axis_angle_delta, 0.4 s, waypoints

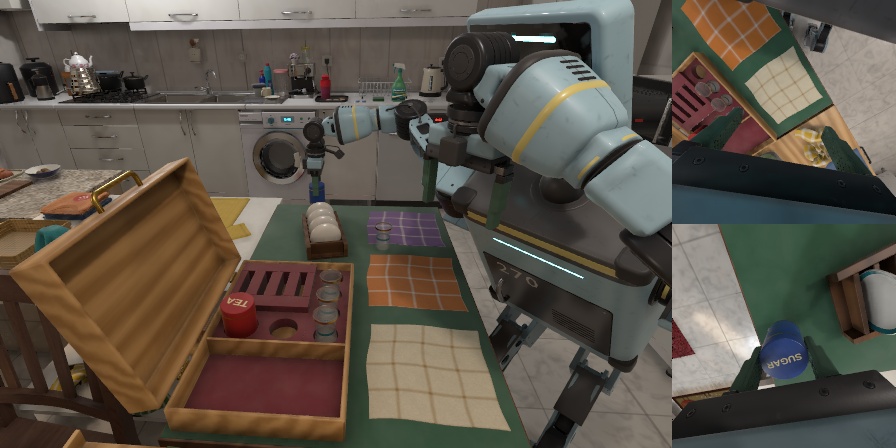R 163 -769 887, 0 -1 -100, 65 76 0, 55. L 361 -57 1137, 0 0 -100, 0 100 0, 110. Base. Camera 827 260 1386, -52 -72 -46, -81 59 -1

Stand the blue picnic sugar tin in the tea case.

right position: 1.1 1.0 7.8; rotation: 0.46 0.46 -0.76 0.1; gripper: 4.9
left position: 0.0 0.0 0.0
base: 0.0 0.0 0.0
